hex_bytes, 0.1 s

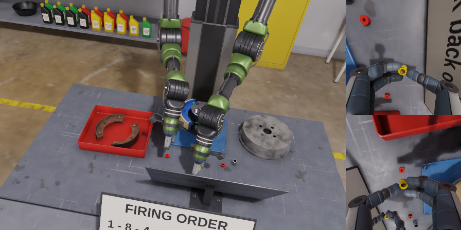R 52 885 806, 2 100 6, 22 -6 97, 7, tips 0 -13 129, 12 14 131, -12 7 130. L 163 925 714, 1 100 6, -35 6 -94, 7, tips 0 14 129, 12 -13 131, -12 -7 130. Base. Camera 1821, 5 67 74, 100 -7 0

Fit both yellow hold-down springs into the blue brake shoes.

8007FE7BB800800800F708008008008008008008008008007FE7FC7BB800800800F6C800800800800800800800800800800800800
